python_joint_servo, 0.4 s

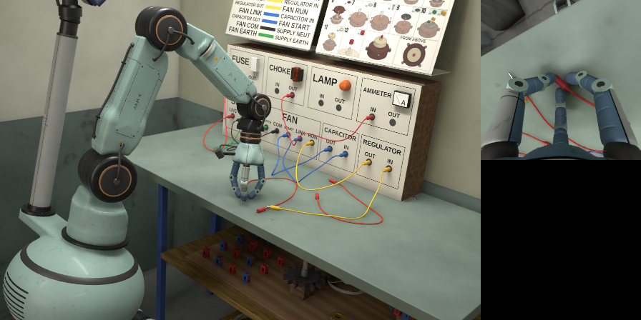R joints 13 4 117 -7 54 -46, 341 -115 18, -16 -12 -98, 78 59 -20, 19, tips 0 -17 146, 15 9 147, -16 9 146. Torso joints 101. Base. Camera -693 -1108 630, 67 66 -34, 72 -69 7
arm.servo_j([0.225, 0.076, 2.038, -0.126, 0.948, -0.794])
arm.gripper.move(0.019)
arm.move_thumb(0.000, -0.017, 0.146)
arm.move_index(0.015, 0.009, 0.147)
arm.move_middle(-0.016, 0.009, 0.146)
torso.move(0.101)
base.move(0.000, 0.000, 0.000)

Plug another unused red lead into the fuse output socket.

arm.servo_j([0.207, 0.093, 2.030, -0.165, 0.965, -0.751])
arm.gripper.move(0.010)
arm.move_thumb(0.000, -0.019, 0.147)
arm.move_index(0.007, 0.004, 0.147)
arm.move_middle(-0.010, 0.005, 0.146)
